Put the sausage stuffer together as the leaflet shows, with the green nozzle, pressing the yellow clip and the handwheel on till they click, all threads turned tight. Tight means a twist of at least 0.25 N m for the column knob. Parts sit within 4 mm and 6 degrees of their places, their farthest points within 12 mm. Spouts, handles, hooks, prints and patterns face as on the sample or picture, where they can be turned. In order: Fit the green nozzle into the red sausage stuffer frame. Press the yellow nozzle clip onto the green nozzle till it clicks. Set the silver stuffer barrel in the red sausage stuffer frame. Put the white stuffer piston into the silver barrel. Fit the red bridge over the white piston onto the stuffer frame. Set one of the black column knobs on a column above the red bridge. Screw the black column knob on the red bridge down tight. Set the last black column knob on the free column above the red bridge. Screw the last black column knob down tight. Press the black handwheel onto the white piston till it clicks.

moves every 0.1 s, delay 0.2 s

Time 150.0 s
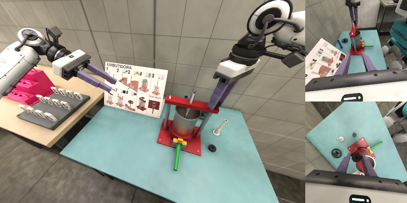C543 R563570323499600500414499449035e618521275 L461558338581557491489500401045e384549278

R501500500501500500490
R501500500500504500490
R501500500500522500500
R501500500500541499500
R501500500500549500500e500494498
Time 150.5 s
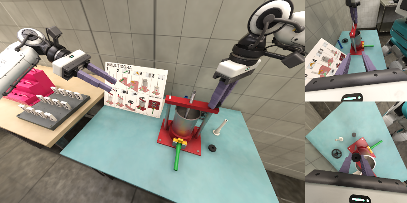C543 R563570322499600500413499451034e618521275 L461558338581557491489500401045e384549278

R501500500500551500500
R501500500499551500500
R501500500499551500500
R501500500499551500500e499494499
R501500500499551500500
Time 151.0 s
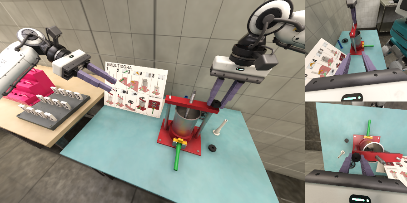C543 R563570323500600501411499546034e618519274 L461558338581557491489500401045e384549279

R501500500499551500500
R501500500499551500500
R501500500499551501500e500494498
R500500500499551501500
R500500500499551501500
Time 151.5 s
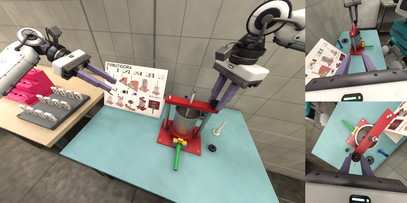C543 R563570323500600500489500599034e618517274 L461558338581557491489500401045e384549279

R500500500499551501500
R500500500499551501500
R500500500500551501500e500493497
R500500500500551501500
R500500500500551501500
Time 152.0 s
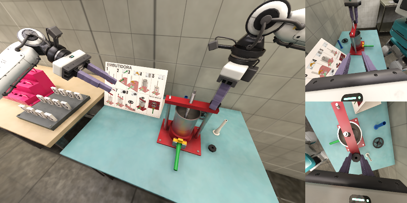C543 R563571322500600500577500564034e618515273 L461558338581557491489500401045e384549278

R500500500500551501500
R500500500500551501500e500494497
R501500500500551501500
R501500500500550501500
R501500500500550501500
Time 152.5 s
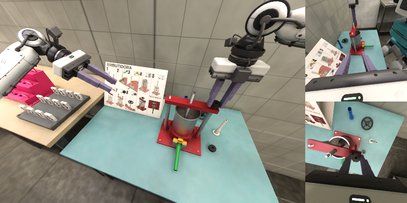C543 R563571322500600500596500471034e617512272 L461558338581557491489500401045e384549278

R501500500500551501500e500493496
R501500500500551501500
R501500500500551501500
R501500500500551500500
R501500500500547500500
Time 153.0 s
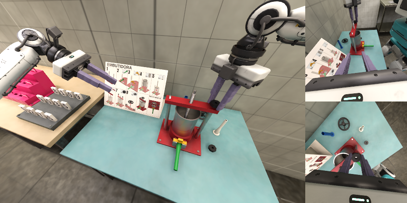C543 R563571322500600500530500405034e617508271 L461558338581557491489500401045e384549278

R501500500500529500500
R501500500500510500500
hold
hold
R501500500500500500520
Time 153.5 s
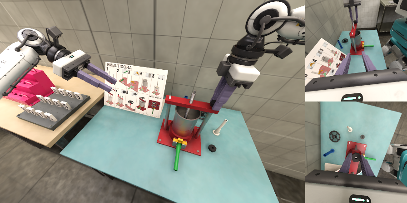C543 R563571322500600500475500403034e617507270 L461558338581557491489500401045e384549278

hold
hold
hold
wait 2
R499500500501496500500
R500500500501478500500e500499499
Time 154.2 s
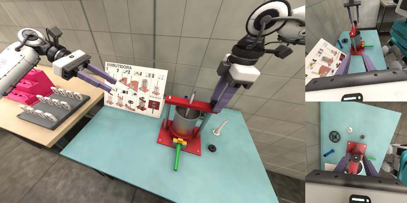C543 R563571322500600500475500403054e617507270 L461558338581557491489500401045e384549278

R500500500500459500500
R500500500500451500500
R500501500500449500500
R500500500500449500500
R500500500500449500500e500504502
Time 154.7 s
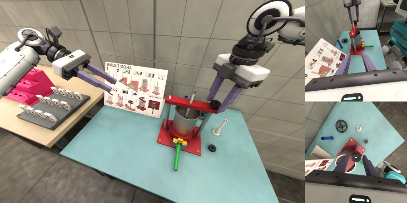C543 R563571322499600500536500407054e617508270 L461558338581557491489500401045e384549278

R500500500500449500500
R500500500500449500500
R500500500501449500500
R500500500501449500500e501504501
R500500500500449500500
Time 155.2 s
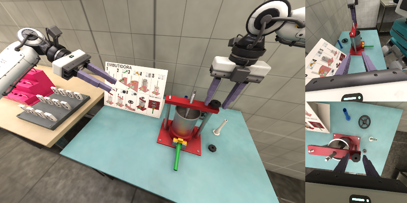C543 R563571323499600500598500478054e617512272 L461558338581557491489500401045e384548278

R500500500500450500500
R500501500500450500500
R500500500500449500500e500503501
R500500500500449500500
R500499500500449500500
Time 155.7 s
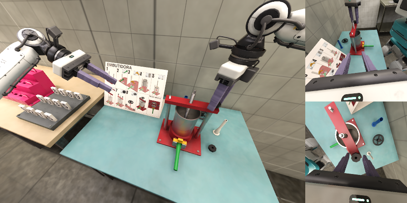C543 R563571322500600500572501569054e618515273 L461558338581557491489500401045e384549278

R500500500500449500500
R500500500500449500500e501502500
R500500500500449500500
R500500500501449500500
R500501500500450500500
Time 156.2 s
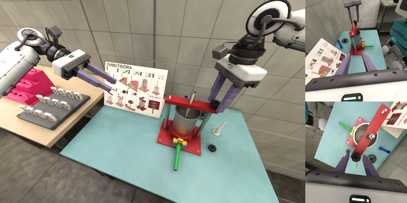C543 R563571322500600500482500598054e618517273 L461558338581557491489500401045e384549278

R500500500500450500500
R500500500500449500500e501503500
R500500500500449500500
R500500500500449500500
R500500500500449500500e500503501
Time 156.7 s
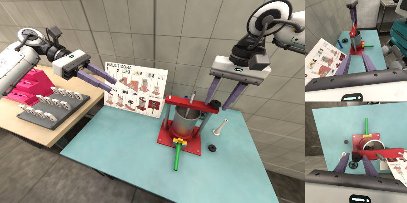C543 R563571322500600500408500540054e618519274 L461558338581557491489500401045e384549278

R500500500501449500500
R500500500501453500500
R500500500500471499500
hold
R500500500500499500500
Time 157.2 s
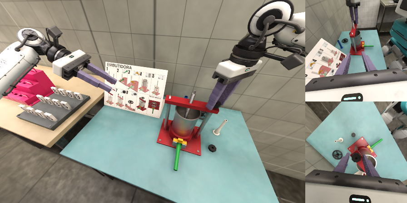C543 R563571322499600501412500452054e619522274 L461558338581557491489500401045e384549279

R500500500500500500460
R500500500500500500460
R500500500500500500460
hold
R500500500500501500460
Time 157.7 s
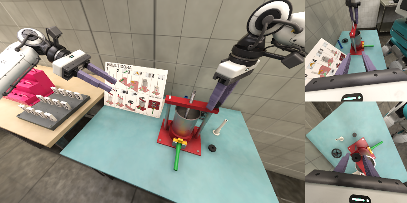C543 R563571323500600500414500449054e618522275 L461558338581557491489500401045e384549278

R501500501500501500466
R500500501500504500500
R500500501500522500500e500496499
R501501501500541500500
R501501501500549500500
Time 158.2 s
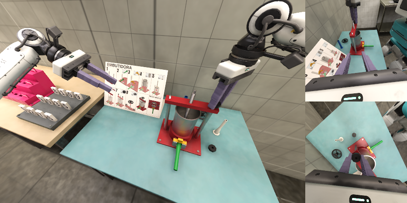C543 R563571322500600500410500456034e618522275 L461558338581557491489500401045e384549279

R501501501500551500500
R501501501500551500500e500494498
R501501501500551500500
R501501501500552500500
R501501500500552500500
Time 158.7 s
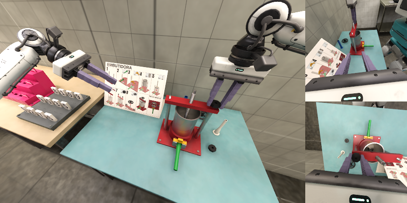C543 R563571323500600500411500546034e618520274 L461558338581557491489500401045e384549279

R501501500500551501500e500495498
R501501500500551501500
R501501500500551501500
R501501500500551501500
R501501500500551501500e500493497
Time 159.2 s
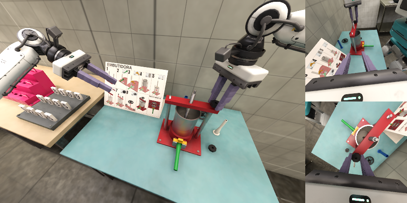C543 R563571322500600500489500599034e618517273 L461558338581557491489500401045e384549278

R501501500500551501500
R501501500500551501500
R501501500500551501500
R501501500500551501500
R501501500500551501500e500494497
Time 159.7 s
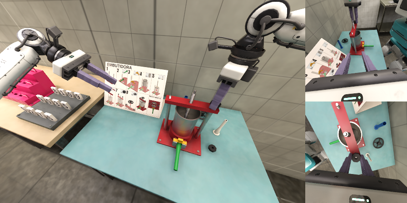C543 R563571323500600500577500564034e618514273 L461558338581557491489500401045e384549278

R501501500500551501500
R501501500500551501500
R501501500500551501500
R500501500500551501500
R500501500500551501500e500494497
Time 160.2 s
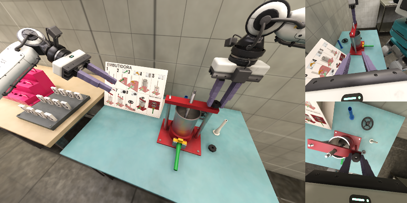C543 R563571323500600500596500472034e618512272 L461558338581557491489500401045e384549279

R500501500500551501500
R500501500500551501500
R500501500500551501500
R500501500500551501500e499492496
R500501500500547501500
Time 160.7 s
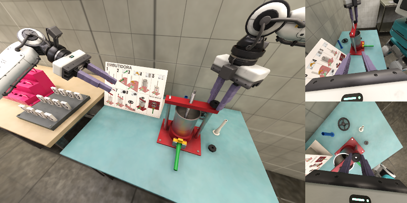C543 R563571323500600500530500405034e617509271 L461558338581557491489500401045e384549279

R500501500500529501500
R500501500500510501500
hold
hold
R500501500500499500520
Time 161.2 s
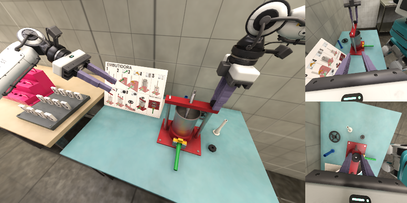C543 R563571322500600500475500403034e616506270 L461558338581557491489500401045e384549279

hold
hold
hold
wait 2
R500499501501488501500
R500499500501468501500
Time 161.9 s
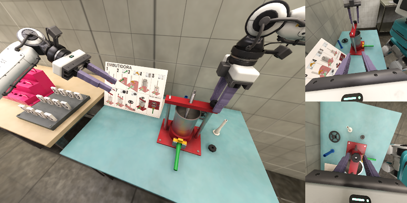C543 R563571322500600500475500403054e616506270 L461558338581557491489500401045e384549278

R500500500500454500500
R500500500500449499500
R500500500500449499500e500503502
R500500500500449500500
R500500500500449500500
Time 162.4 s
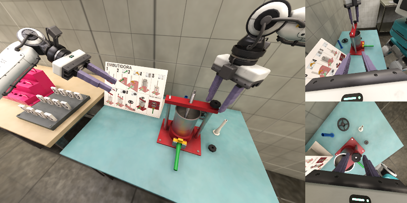C543 R563571322499600500545500411054e617509270 L461558338581557491489500401045e384549278

R500501500501449500500
R500500500501449500500
R500500500500450500500e500502501
R500500500500450500500
R500500500500449500500
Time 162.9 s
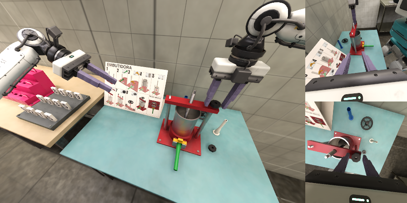C543 R563571322500600500599500488054e618513272 L461558338581557491489500401045e384549279

R501500500500449500500
R500500500500449500500
R500500500500449500500e500503501
R500500500500449500500
R500500500500449500500
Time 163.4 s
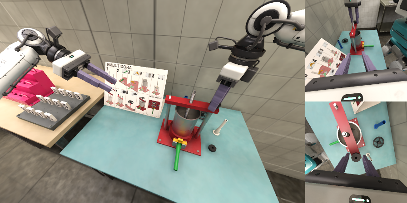C543 R563571322500600500565500576054e618515273 L461558338581557491489500401045e384549278

R500500500500449500500
R500500500500450500500e501502500
R500500500501450500500
R500500500500449500500
R500500500500449500500
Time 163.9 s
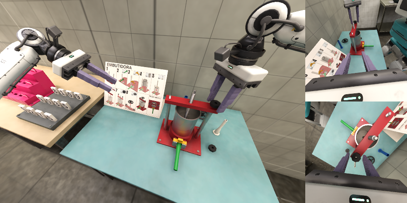C543 R563571322500600500483500599054e618517273 L461558338581557491489500401045e384548278

R500500501500449500500
R500501500500449500500e500502501
R500500500500449500500
R500500500500449500500
R500500500501450500500
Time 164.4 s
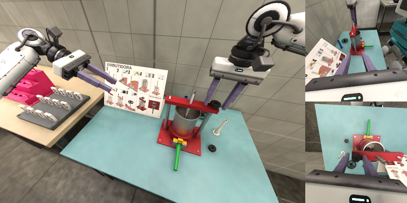C543 R563571323500600500405500531054e618520274 L461558338581557491489500401045e384549278

R500500500501450500500
R500500500500461499500e500500500
R500500500500481499500
hold
hold
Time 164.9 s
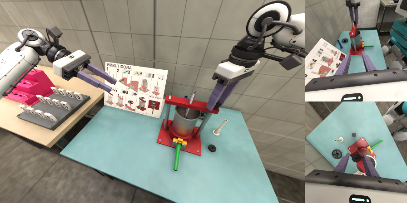C543 R563571323500600500413500450054e618522275 L461558338581557491489500401045e384549278

R500500500500501500460
R500500500500501500460
R500500500500500500460
hold
R500500500500500500460
